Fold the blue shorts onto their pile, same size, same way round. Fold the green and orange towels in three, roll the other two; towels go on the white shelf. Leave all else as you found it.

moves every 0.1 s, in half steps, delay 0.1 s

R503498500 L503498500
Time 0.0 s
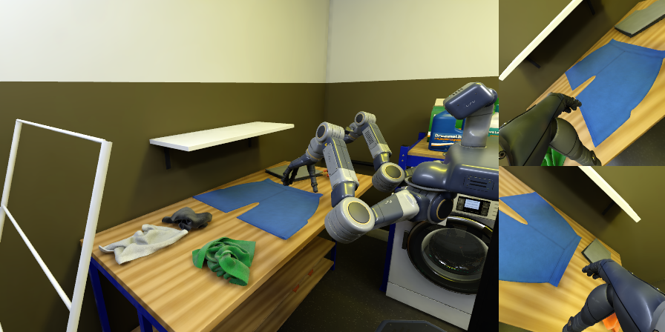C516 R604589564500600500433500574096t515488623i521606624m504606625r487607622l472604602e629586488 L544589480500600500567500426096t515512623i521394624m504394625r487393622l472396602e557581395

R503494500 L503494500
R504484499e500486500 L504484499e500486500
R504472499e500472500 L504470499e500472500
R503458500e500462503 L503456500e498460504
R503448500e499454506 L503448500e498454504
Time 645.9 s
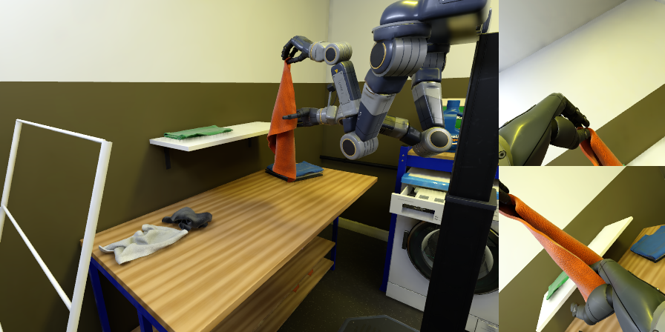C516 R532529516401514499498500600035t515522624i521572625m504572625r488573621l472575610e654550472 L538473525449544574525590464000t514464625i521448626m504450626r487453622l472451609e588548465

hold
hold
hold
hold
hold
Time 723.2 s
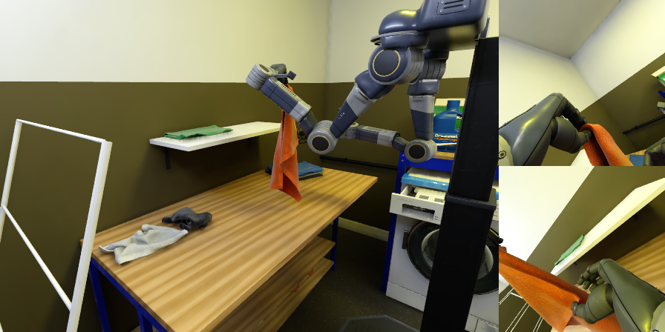C516 R557553545422510438437500578032t515523624i521571626m504570625r487571622l472573609e664563499 L534498532536557574475582448001t516468624i520452625m505452626r487453621l472451609e560542469

hold
hold
hold
hold
hold
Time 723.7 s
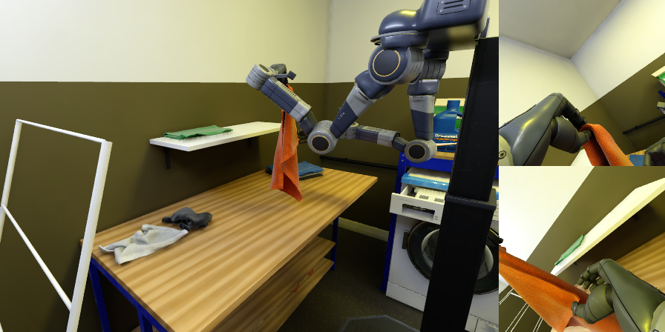C516 R557553545422510438437500578032t515523624i521571626m504570625r487571622l472573609e664563499 L534498532536557574475582448001t516468624i520452625m505452626r487453621l472451609e560542469

hold
hold
hold
hold
hold
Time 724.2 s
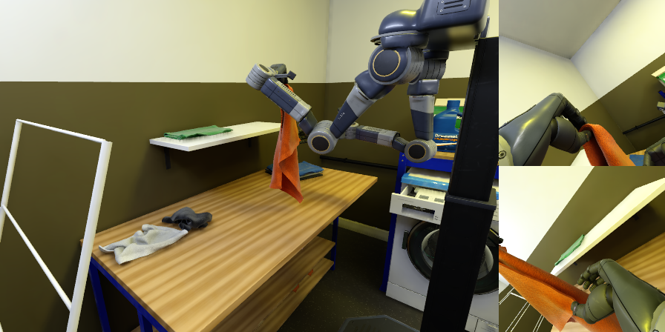C516 R557553545422510438437500578032t515523624i521571626m504570625r487571622l472573609e664563499 L534498532536557574475582448001t516468624i520452625m505452626r487453621l472451609e560542469

hold
hold
hold
R498498494500498500500
R492498489500496500500
R487500482500494500500
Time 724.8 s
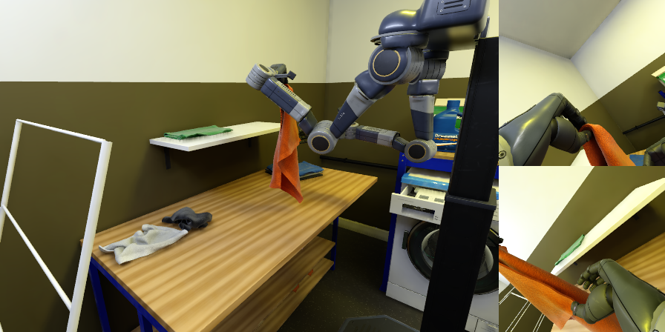C516 R556552545423510437437500577032t515523624i521571626m504570625r487571622l472573609e664563500 L534498532536557574475582448001t516468624i520452625m505452626r487453621l472451609e560542469

R483500477500492500500
R481498474500492500500
R483498473
R485498474500498500500
R487498472
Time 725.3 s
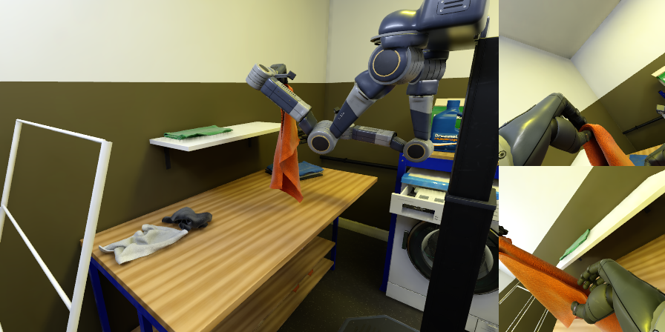C516 R551553539427510433432501574032t515523624i521571626m504570625r487571622l472573609e664563503 L534498532536557574475582448001t516468624i520452625m505452626r487453621l472451609e560542469

R491498477
R495498484
R498498491
hold
hold
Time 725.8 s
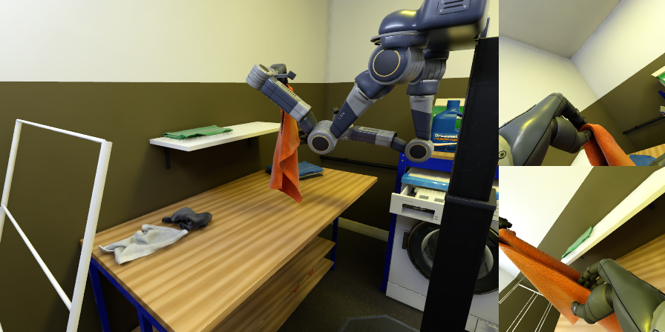C516 R549552534427510432432501573032t515523624i521571626m504570625r487571622l472573609e664563502 L534498532536557574475582448001t516468624i520452625m505452626r487453621l472451609e560542469

hold
hold
hold
hold
hold
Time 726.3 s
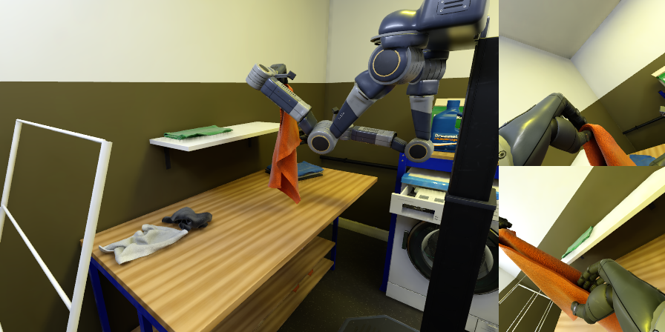C516 R549552535427510432432501573032t515523624i521571626m504570625r487571622l472573609e664563502 L534498532536557574475582448001t516468624i520452625m505452626r487453621l472451609e560542469

hold
hold
Rt500505500i500494500m500496500r500494500l500495500
hold
Rt500505500i500494500m500496500r500494500l500495500
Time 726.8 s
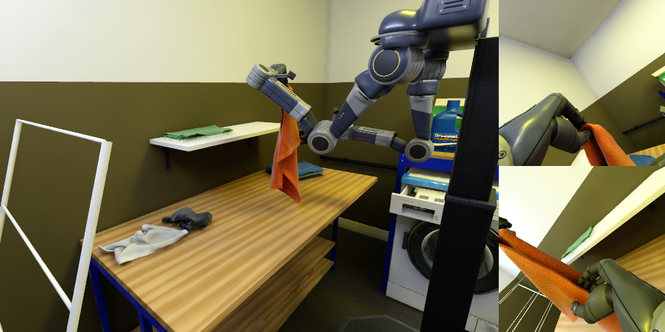C516 R549552535427510432432501573027t515526624i521567626m504568625r487567622l472570609e664563502 L534498532536557574475582448001t516468624i520452625m505452626r487453621l472451609e560542469

Rt500504500i500494500m500496500r500494500l500495500
Rt500504500i500494500m500496500r500494500l500495500
Rt500504500i500493499m500496500r500494500l500495500
Rt500504500i500493499m500496500r500494500l500495500
Rt500504500i500494500m500496500r500494500l500495500
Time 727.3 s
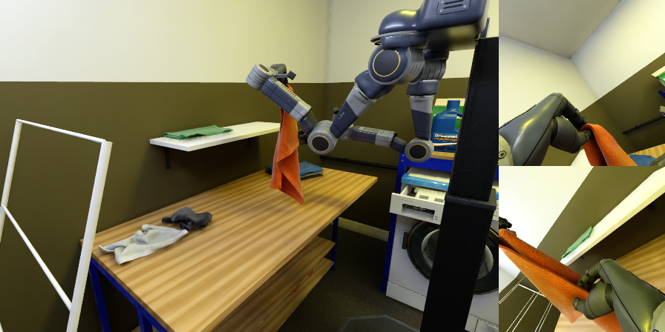C516 R549552535427510432432501573012t515532624i521557625m504562625r487558622l472563609e664563502 L534498532536557574475582448001t516468624i520452625m505452626r487453621l472451609e560542469

Rt500504500m500495500r500494500l501495500
Rt500505500i500495500m500495500r500494500l501495500
Rt500505500i500494499m500495500r500494499l500495500
Rt500506500i500494498m500495500l500495500
Rt500507499i500494498m500495500l500495500
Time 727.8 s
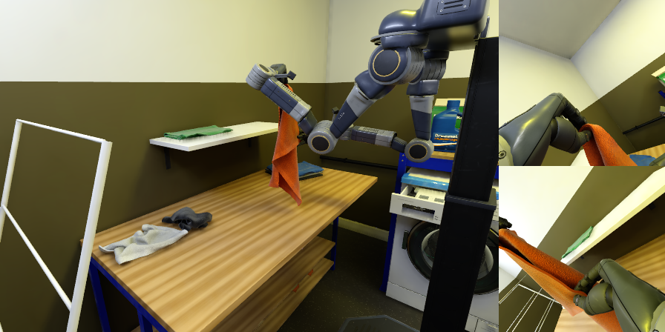C516 R549552535427510432432501573002t515536625i521552626m504554625r487548622l472554609e664563502 L534498532536557574475582448001t516468624i520452625m505452626r487453621l472451609e560542469

Rt500505499i500497499m500495500l500495500
Rt500503499i500498499m500495500
Rt501513496i499493498m500498499
Rt502524491i498488495m500496497
Rt504533485i498482492m501494495
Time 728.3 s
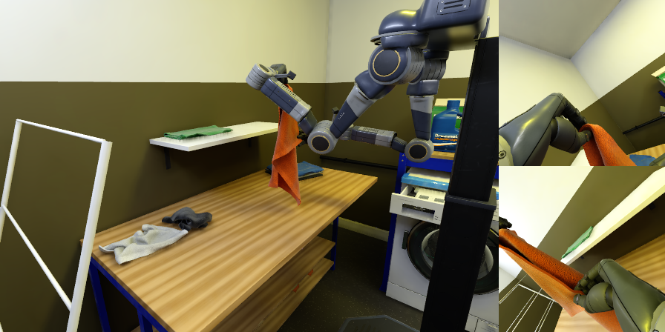C516 R549552535427510432432501573000t515538625i521552626m504550626r487547621l472549609e664563502 L534498532536557574475582448001t516468624i520452625m505452626r487453621l472451609e560542469

Rt504533485m501493496
hold
hold
hold
hold
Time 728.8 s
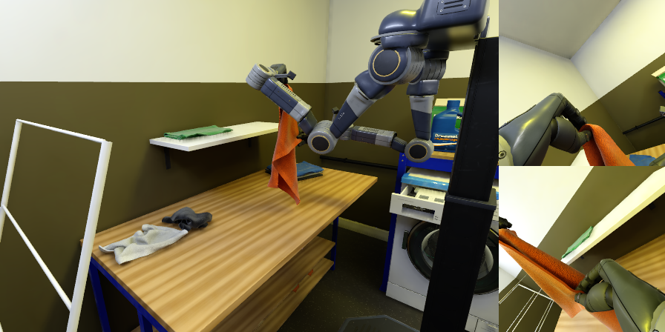C516 R549552535427510432432501573000t514540625i519553626m504551625r487547621l472549609e664563502 L534498532536557574475582448001t516468624i520452625m505452626r487453621l472451609e560542469

hold
hold
hold
hold
hold
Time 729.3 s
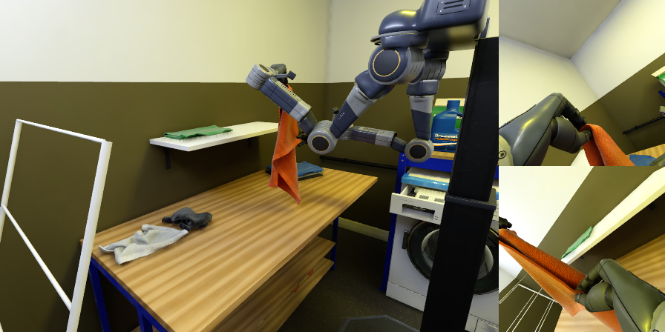C516 R549552535427510432432501573000t514540625i519553626m504551625r487547621l472549609e664563502 L534498532536557574475582448001t516468624i520452625m505452626r487453621l472451609e560542469

hold
hold
hold
hold
hold
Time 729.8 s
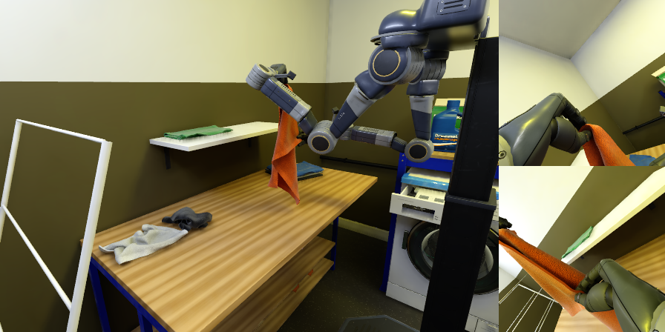C516 R549552535427510432432501573000t514540625i519553626m504551625r487547621l472549609e664563502 L534498532536557574475582448001t516468624i520452625m505452626r487453621l472451609e560542469

hold
hold
hold
hold
hold
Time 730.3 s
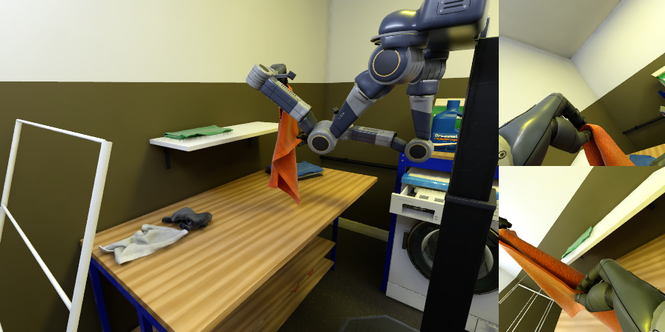C516 R549552535427510432432501573000t514540625i519553626m504551625r487547621l472549609e664563502 L534498532536557574475582448001t516468624i520452625m505452626r487453621l472451609e560542469

R504492502504500499500 L499496496500498500500
R508484507512502499500 L495492494500494500500
R510476513516504498500 L493488490500488500500
R512470516519504496500 L493486488498486501500
R513466518522504496500 L492486486498484501500
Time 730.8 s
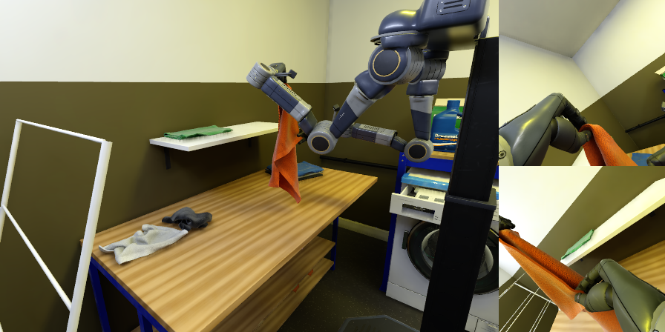C516 R550549537426518435433495574000t514540625i519553626m504551625r487547621l472549609e664563504 L532496531531558575479582447001t516468624i520452625m505452626r487453621l472451609e560542468

R511466519525506497500 L490486487497484500500
R511466519525506497500 L490488487497482500500
R511466519525504497500 L492490489500482500500
R510466517525504497500 L492494489497484500500
R510466517525506497500 L493496490497484500500
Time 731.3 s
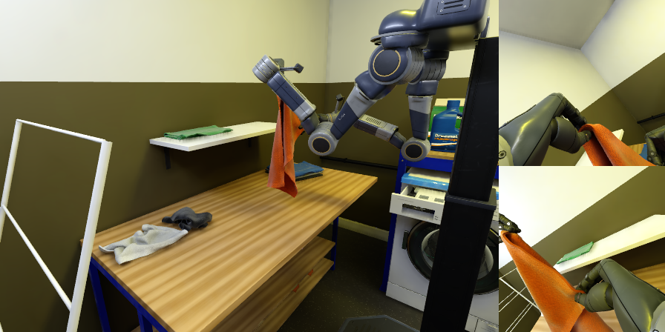C516 R553540543424535445436480575000t514540625i518553626m504551625r487547621l472549609e664563509 L529493528519559578488581442001t515468624i520452625m505452626r487453621l472451609e560543467

R510466517524506495500 L493498490498482501500
R509468516524504495500e501496539 L494498489498482501500e513506500
R509468516525504497500e501496539 L494498489497482500500
R510468517525506497500e499496536 L493500490497484500500
R508468514525506497500 L494500492497484500500
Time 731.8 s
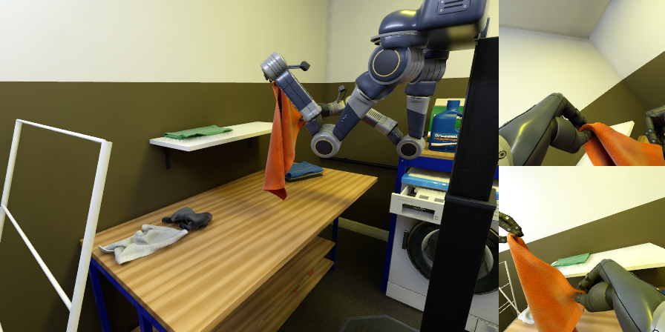C516 R555532549424550459439466571000t514540625i518553626m504551625r487547621l472549609e663562518 L526493525505561579498579439001t515468624i520452625m505452626r487453621l472451609e563545466

R507470512525506497500 L494500492498482501500
R507472512525504497500 L496500491498482501500
R507472512525504497500 L496500491499482498500
R507474512525506497500 L496504491499482498500
R507476512524506495500 L494508492497484500500
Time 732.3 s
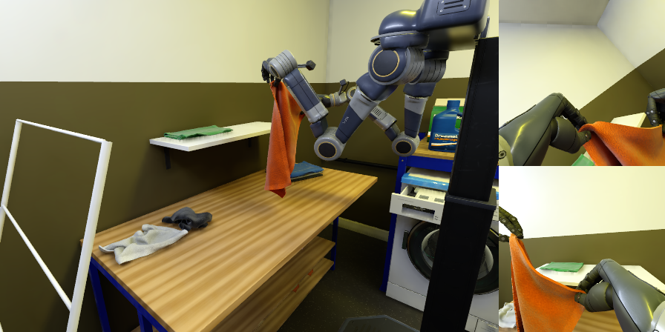C516 R556525554424561476441452564000t514540625i518553626m504551625r487547621l472549609e662561525 L523494523493563578509578438001t515468624i520452625m505452626r487453621l472451609e566548464

R507476512524506495500 L495512494497484500500
R504476512526506495500 L495514494498482501500
R504478512526504495500 L497516492498482501500
R504478509525504497500 L498516494497482500500
R504480509525506497500 L499518496497482500500
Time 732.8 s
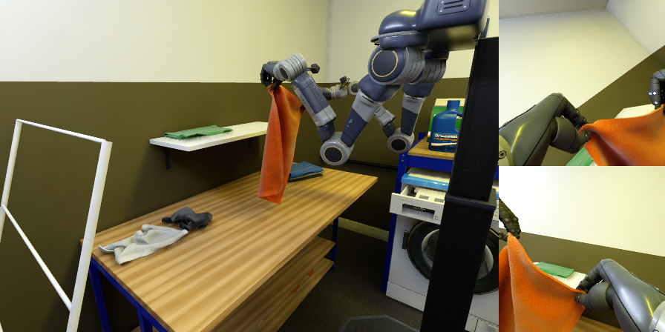C516 R558519559427568495441440554000t514540625i518553626m504551626r487547621l472549609e661558533 L521498522480564574519577439002t515468624i520452625m505452626r487453621l472451609e571552461

R503480510525506497500 L499518496497484500500
R502480509525504497500 L499518496497484500500
R500480507524504495500 L498518497498482501500
R502482509524506495500 L499522498498482501500
R502482509525506497500 L500524497497482500500
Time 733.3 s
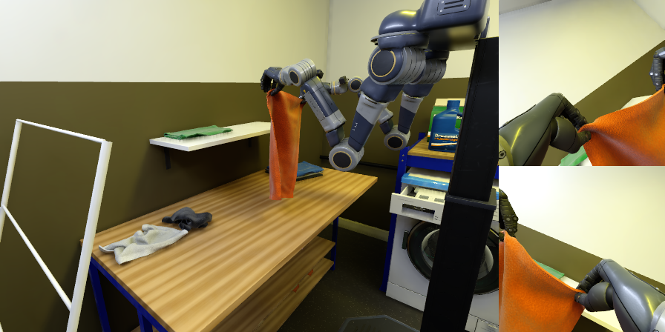C516 R558514562430570515441431542000t514540625i518553626m504551626r487547621l472549609e659556538 L519503521468566568529575441002t515468624i520452625m505452626r487453621l472451609e578556456

R500484507525504497500 L500524497497484500500
R501486504522504496500e500490517 L500520497500486500500
R500490503516504498500 L500516497500488500500
R500490503512504499500 L500512497498492501500
L503506498498496501500
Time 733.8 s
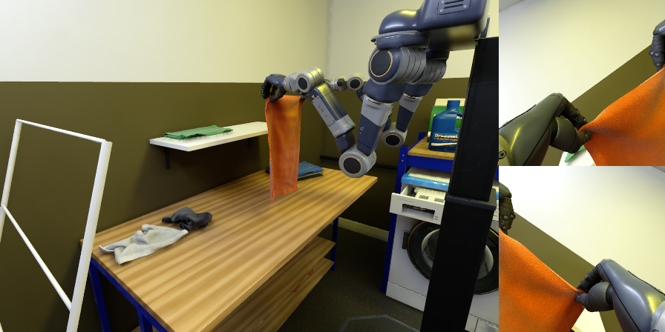C516 R558510565433567531440426531000t514540625i518553626m504551626r487547621l472549609e659554541 L519509521460567562537574444002t515468624i520452625m505452626r487453621l472451609e584559450

R502498499503500500500
hold
L500498497
hold
hold
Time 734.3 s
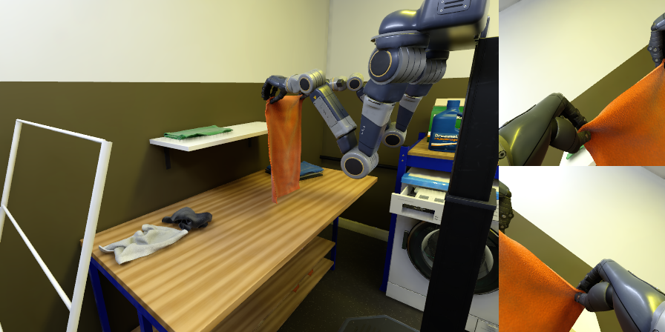C516 R558510566433567533440426530000t514540625i518553626m504551626r487547621l472549609e659554541 L519510521459567562537574444002t515468624i520452625m505452626r487453621l472451609e584559450

hold
hold
hold
hold
hold
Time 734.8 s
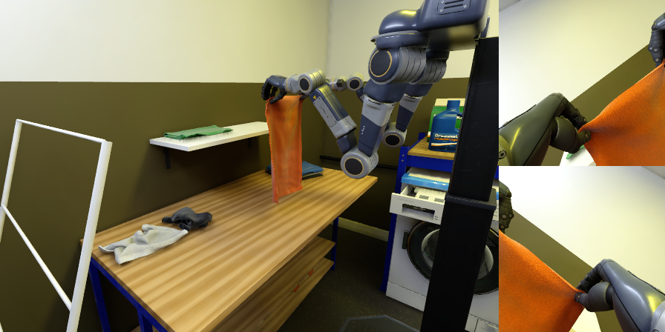C516 R558510566433567533440426530000t514540625i518553626m504551626r487547621l472549609e659554541 L519510521459567562537574444002t515468624i520452625m505452626r487453621l472451609e584559450

hold
hold
hold
hold
hold
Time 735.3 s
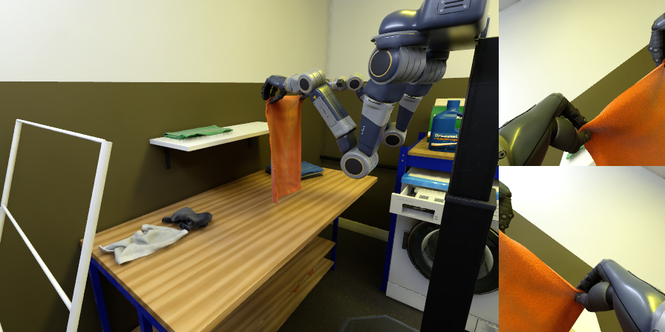C516 R558510566433567533440426530000t514540625i518553626m504551626r487547621l472549609e659554541 L519510521459567562537574444002t515468624i520452625m505452626r487453621l472451609e584559450

hold
hold
hold
hold
hold
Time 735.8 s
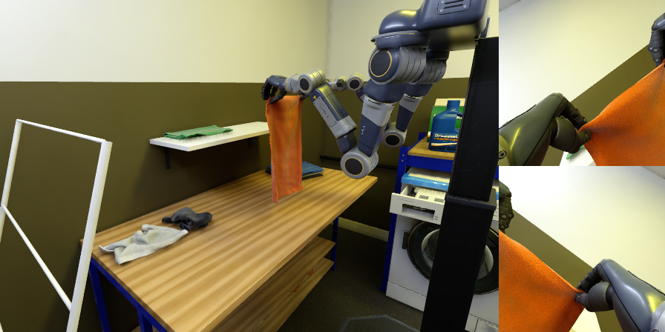C516 R558510566433567533440426530000t514540625i518553626m504551626r487547621l472549609e659554541 L519510521459567562537574444002t515468624i520452625m505452626r487453621l472451609e584559450

hold
hold
hold
hold
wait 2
R504486495 L502488496503500500500
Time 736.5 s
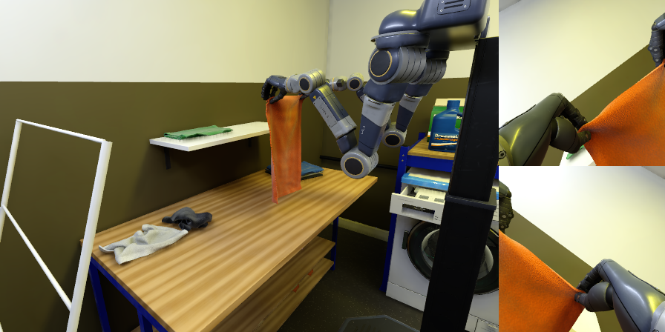C516 R558510566433567533440426530000t514540625i518553626m504551626r487547621l472549609e659554541 L519510521459567562537574444002t515468624i520452625m505452626r487453621l472451609e584559450

R505474494501500502500 L504474495504498502500
R505462494504502505500 L505462494504498502500
R506450495503502508500 L507452492505498504500
R508442494503500508500 L507444492506498505500
R508440494505502506500 L507440492506498505500
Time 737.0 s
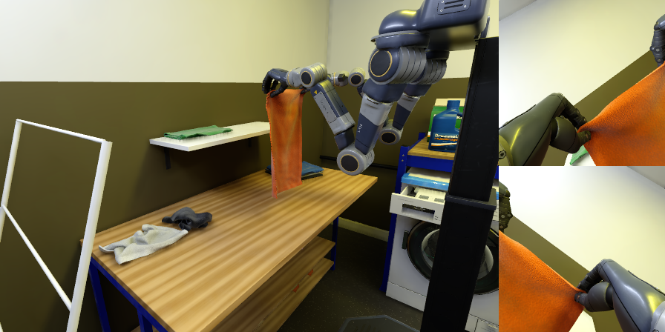C516 R559500565431564534443423529000t514540625i518553626m504551626r487547621l472549609e655550548 L520500520456563564536577448001t515468624i520452625m505452627r487453621l472451609e581556457

R506440495506502508500 L505440494508498504500e483474547
R506440495504502509500 L502440493509498506500e484472546
R505438496504502509500 L502438493508500507500e479470543
R505438496503502508500 L504438495506500505500
R504440495503502508500 L504440495506498505500
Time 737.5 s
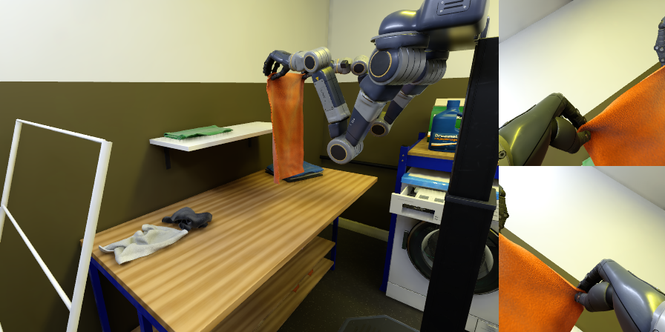C516 R560484564427557538450418527000t514540625i518553626m504551626r487547621l472549609e647541558 L520484519452557567533582454001t515468624i520452625m505452627r487453621l472451609e575548469

R502440496506502508500e478458531 L501440494509498506500
R500438497506502508500 L501438494509498506500
R502438499504502509500 L500440497508498507500
R502440499506500511500 L499440498508500507500
R500440500506500511500 L499440498509500506500
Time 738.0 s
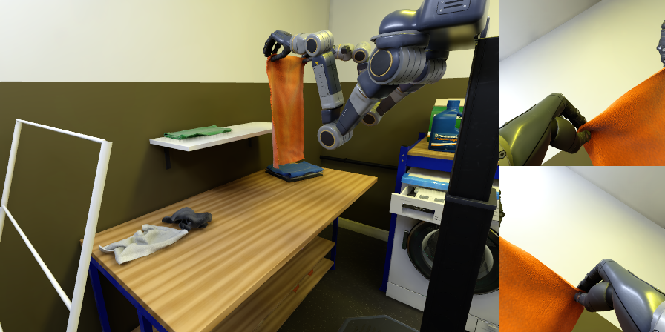C516 R560467564424549541457413524000t514540625i518553626m504551626r487547621l472549609e641530565 L520467519448549570529587460001t515468624i520452625m505452627r487453621l472451609e570537479

R498440501504502509500 L499440498509498506500
R497440500506502508500 L497440500509498506500
R498442501506500508500e485462516 L497442500509500506500
R498448501504500509500e490466513 L497448500508500507500
R498458501503502508500 L497460500506500505500
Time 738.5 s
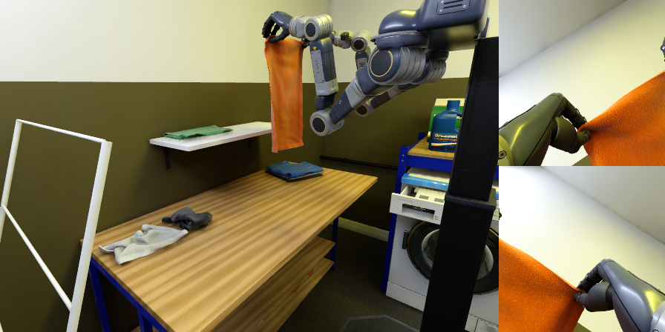C516 R558451566420541544464409520000t514540625i518553626m504551626r487547621l472549609e636519570 L519450520446541573524591467001t515468624i520452625m505452627r487453621l472451609e565527485

R499470498504502505500 L499470498505498504500
R500484497502500503500 L500482497
hold
R503498498
hold
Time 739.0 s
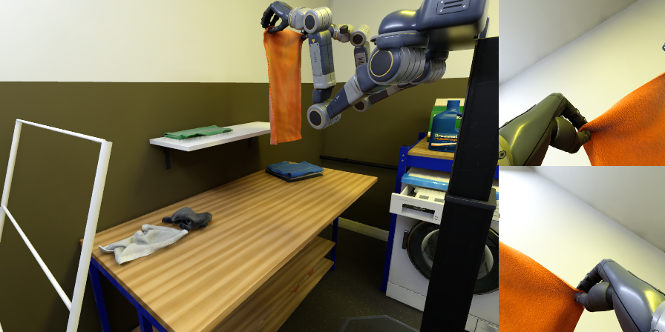C516 R558445566419538545467407519000t514540625i518553626m504551626r487547621l472549609e634517570 L518445521444538574523593470001t515468624i520452625m505452627r487453621l472451609e564524486

hold
hold
L501500494
hold
hold
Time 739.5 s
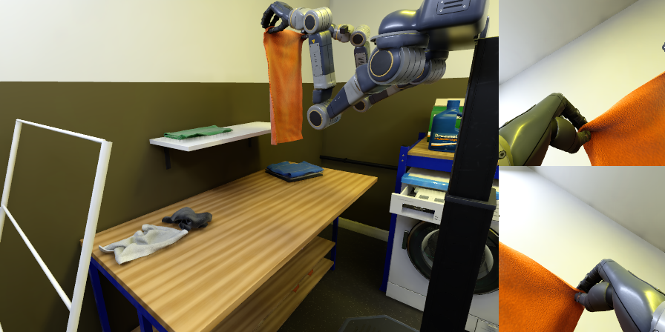C516 R558445566419538545467407519000t514540625i518553626m504551626r487547621l472549609e634517570 L518445521444538574523593470001t515468624i520452625m505452627r487453621l472451609e564525486

hold
hold
hold
R502490496e500492500 L501490494e505490504
R502474496e500474500 L501472494e505474504
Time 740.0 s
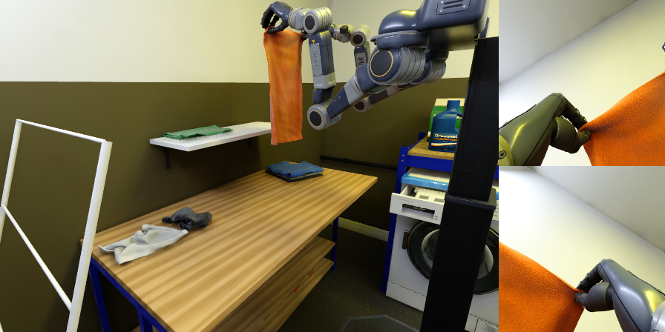C516 R558444566419538545467407519000t514540625i518553626m504551626r487547621l472549609e634516570 L518444521444538574523593470001t515468624i520452625m505452627r487453621l472451609e564524487

R502458496e500460500 L502458496e500460500
R503452498e500456500 L502454496e497456500
R503456498e500458500 L501456494e497458500
R500466497e502468499 L499466496e500468497
R500482497e502484496 L500482497e502484496
